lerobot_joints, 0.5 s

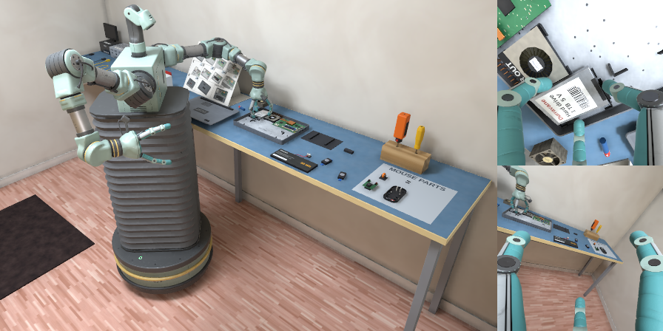R joints 32 136 -108 118 15 96 85, 177 -486 1100, 88 47 -8, 47 -88 -4, 142, tips 0 -82 147, 71 41 147, -71 41 147. L joints 88 39 -102 87 -118 90 -113, 555 241 854, 3 -1 -100, -71 -71 -1, 80, tips 0 43 146, 44 -27 146, -42 -26 146. Torso joints 346. Base. Camera 440 -1760 1788, 2 85 -53, 100 -3 -1
{"right_j1.pos": 31.9, "right_j2.pos": 136.0, "right_j3.pos": -107.9, "right_j4.pos": 118.1, "right_j5.pos": 14.7, "right_j6.pos": 96.0, "right_j7.pos": 84.8, "right_grip.pos": 100, "right_thumb_x.pos": 0.0, "right_thumb_y.pos": -81.8, "right_thumb_z.pos": 146.7, "right_index_x.pos": 70.7, "right_index_y.pos": 40.8, "right_index_z.pos": 146.7, "right_middle_x.pos": -70.7, "right_middle_y.pos": 40.8, "right_middle_z.pos": 146.7, "left_j1.pos": 88.0, "left_j2.pos": 39.4, "left_j3.pos": -101.5, "left_j4.pos": 87.0, "left_j5.pos": -118.4, "left_j6.pos": 89.7, "left_j7.pos": -113.2, "left_grip.pos": 56, "left_thumb_x.pos": 0.0, "left_thumb_y.pos": 43.3, "left_thumb_z.pos": 146.0, "left_index_x.pos": 43.9, "left_index_y.pos": -26.6, "left_index_z.pos": 146.2, "left_middle_x.pos": -42.1, "left_middle_y.pos": -26.2, "left_middle_z.pos": 146.3, "t1.pos": 346.0, "forward.pos": 0.0, "left.pos": 0.0, "turn_left.pos": 0.0}

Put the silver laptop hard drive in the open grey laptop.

{"right_j1.pos": 31.9, "right_j2.pos": 136.1, "right_j3.pos": -107.9, "right_j4.pos": 118.2, "right_j5.pos": 14.7, "right_j6.pos": 96.0, "right_j7.pos": 84.8, "right_grip.pos": 100, "right_thumb_x.pos": 0.0, "right_thumb_y.pos": -81.8, "right_thumb_z.pos": 146.7, "right_index_x.pos": 70.7, "right_index_y.pos": 40.8, "right_index_z.pos": 146.7, "right_middle_x.pos": -70.7, "right_middle_y.pos": 40.8, "right_middle_z.pos": 146.8, "left_j1.pos": 91.9, "left_j2.pos": 32.5, "left_j3.pos": -107.7, "left_j4.pos": 78.9, "left_j5.pos": -116.6, "left_j6.pos": 100.0, "left_j7.pos": -120.1, "left_grip.pos": 55, "left_thumb_x.pos": 0.0, "left_thumb_y.pos": 42.7, "left_thumb_z.pos": 145.8, "left_index_x.pos": 42.6, "left_index_y.pos": -25.7, "left_index_z.pos": 146.3, "left_middle_x.pos": -41.1, "left_middle_y.pos": -24.9, "left_middle_z.pos": 146.4, "t1.pos": 346.0, "forward.pos": 0.1, "left.pos": -0.1, "turn_left.pos": 0.0}
